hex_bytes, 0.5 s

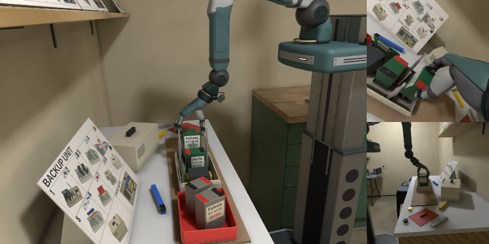R 9 436 1058, 0 100 -6, -100 -1 -8, 64, tips 17 7 125, 21 85 125, 4 86 125. Camera 587, -2 35 94, 100 5 0

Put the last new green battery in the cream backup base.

7FE7FE8408068087F77C87ED7FF800800800800800800800
